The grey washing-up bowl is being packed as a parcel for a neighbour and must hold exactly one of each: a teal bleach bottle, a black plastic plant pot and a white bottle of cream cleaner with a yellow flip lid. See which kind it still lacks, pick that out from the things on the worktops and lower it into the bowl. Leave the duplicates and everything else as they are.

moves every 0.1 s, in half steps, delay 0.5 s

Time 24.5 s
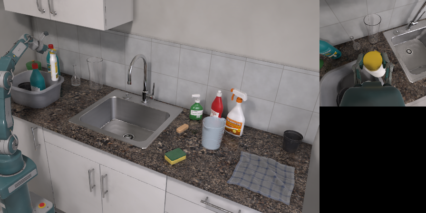C529 R326673753559552561572500431038

R445560517
R472580506
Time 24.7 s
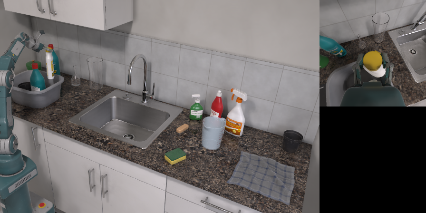C529 R316673759558552563574500433038

R493588497
R502590494
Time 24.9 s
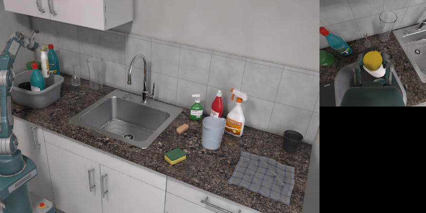C529 R306674764556551565575500434038

R502586494
R502574494
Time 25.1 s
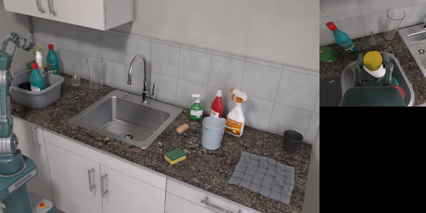C529 R298679767555551566577500436038

R501556493
R499540494
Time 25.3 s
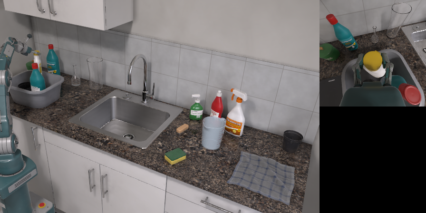C529 R295689768555551566577500436038

R501528496
R501520496
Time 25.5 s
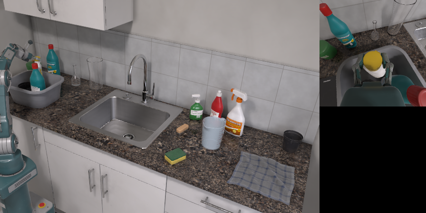C529 R295700768555551566577500436038

R501512496
R501504496
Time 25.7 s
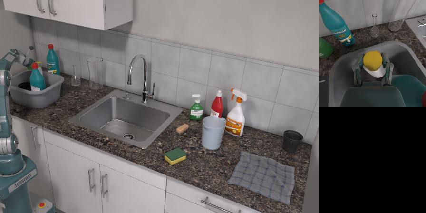C529 R296708768555551566577500436038

hold
hold
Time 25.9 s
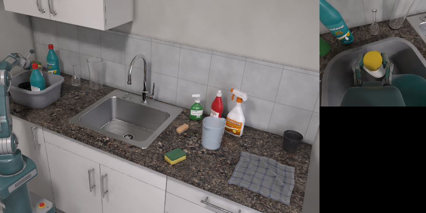C529 R295712768555551566577500436038

R500496497500500500500
hold
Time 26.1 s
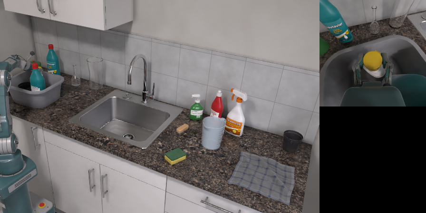C529 R296715768555551566577500436038

hold
hold
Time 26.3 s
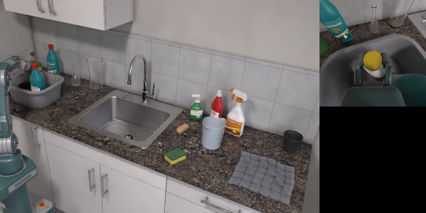C529 R296715768555551566577500436038

hold
hold
hold
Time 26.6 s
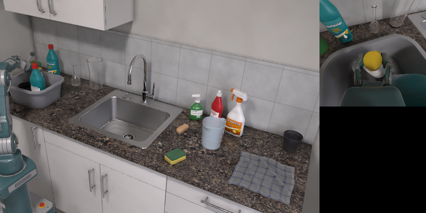C529 R295715768555551566577500436038

hold
R501496496500500500520
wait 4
R501490496
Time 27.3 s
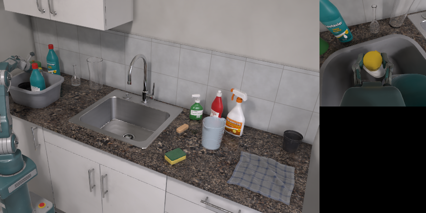C529 R295715768555551566577500436039

R498478493
R493460487
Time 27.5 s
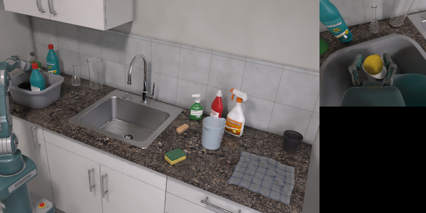C529 R295715767555551566577500436058

R488444483
R483432476
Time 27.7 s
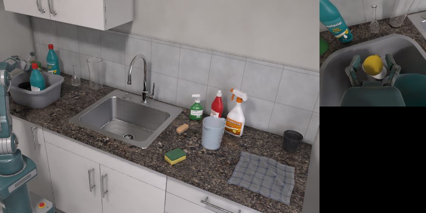C529 R295715767555551566577500436058

R480426471
R475420464
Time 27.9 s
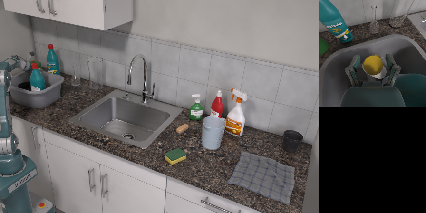C529 R295713767555551566577500436058

R472422462
R472432465
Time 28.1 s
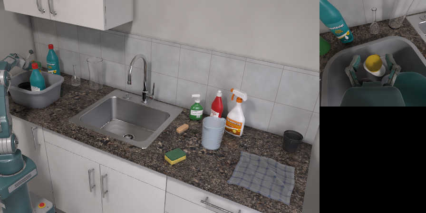C529 R294707766555551566577500436058

R479446472
R487462482
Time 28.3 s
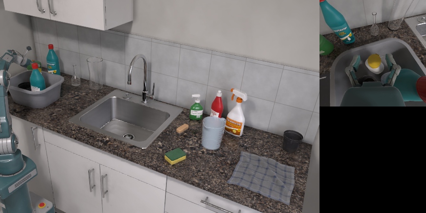C529 R292700763555551566577500436058

R493478487
R496488492
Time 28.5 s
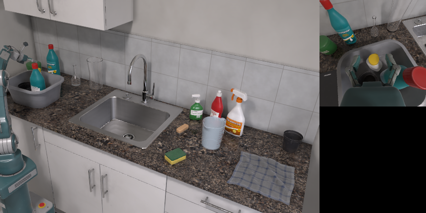C529 R289693760555551566577500436058

hold
hold
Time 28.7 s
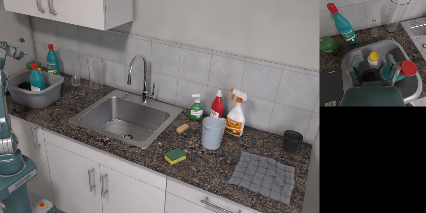C529 R286686756555551566577500436058

R503498497
hold
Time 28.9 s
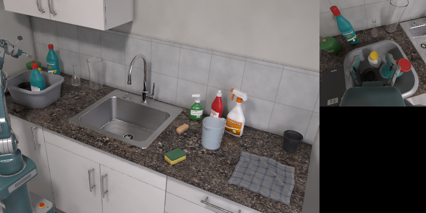C529 R285683754555551566577500436058

hold
hold
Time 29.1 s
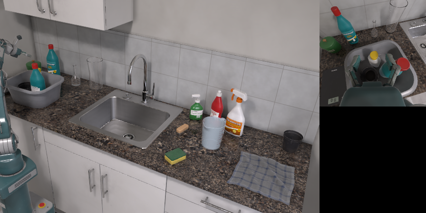C529 R284683754555551566577500436058

hold
hold
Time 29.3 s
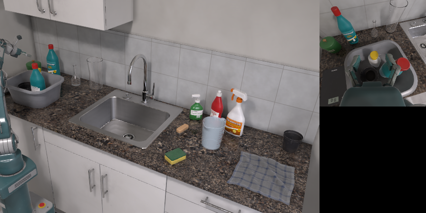C529 R284683754555551566577500436058

hold
hold
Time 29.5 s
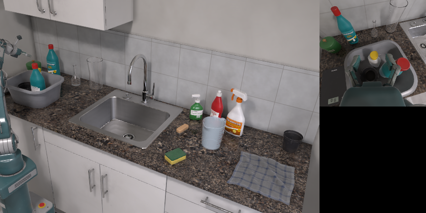C529 R285683754555551566577500436058

hold
hold
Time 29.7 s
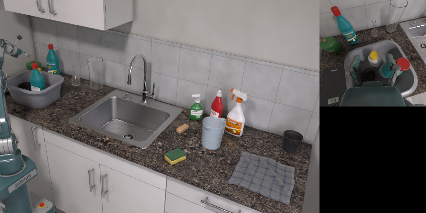C529 R285683754555551566577500436058

hold
hold
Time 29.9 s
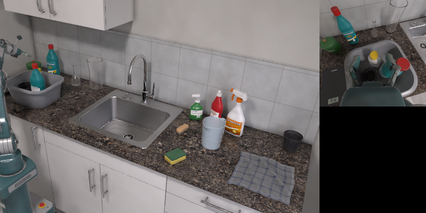C529 R285683754555551566577500436058

done
